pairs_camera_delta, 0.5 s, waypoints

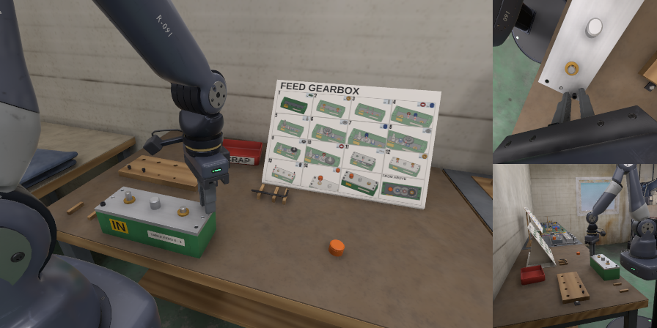R -78 80 504, -2 88 48, -49 -43 76, 17. Base. Camera 394, 2 -88 -48

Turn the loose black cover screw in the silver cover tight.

position x=+0 y=+1 z=+0 rotation rx=+1.5 ry=-55.5 rz=-30.2 | base forward=+0 left=+0 turn_left=+0.0
